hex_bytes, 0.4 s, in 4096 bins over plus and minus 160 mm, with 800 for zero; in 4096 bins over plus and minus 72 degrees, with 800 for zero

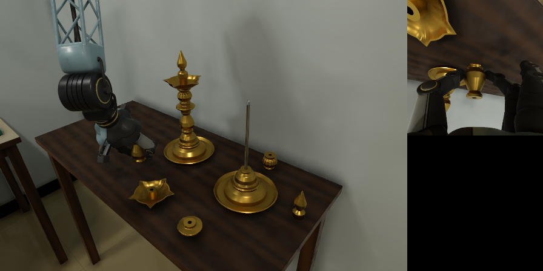R -215 448 688, 16 87 46, -95 1 32, 41, tips 0 -34 175, 30 103 173, 0 30 178, -30 103 174. Camera 522, -2 50 86, 100 4 0

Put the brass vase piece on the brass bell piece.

5666234D484980287FD448008008008007F280D8008008008007F7810
